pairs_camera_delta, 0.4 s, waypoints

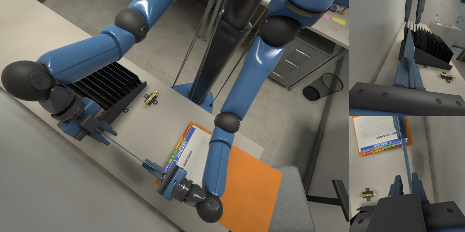R -197 61 462, 34 57 75, -53 77 -35, 22. L -88 159 508, -84 -46 28, 54 -77 35, 4. Base. Camera 760, 11 -37 -92

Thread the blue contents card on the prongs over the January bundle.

R: position x=+4 y=+5 z=+6 | L: position x=+0 y=+0 z=+0 rotation rx=+0.4 ry=+0.3 rz=-0.4 grip=-4 | base forward=+0 left=+0 turn_left=+0.0
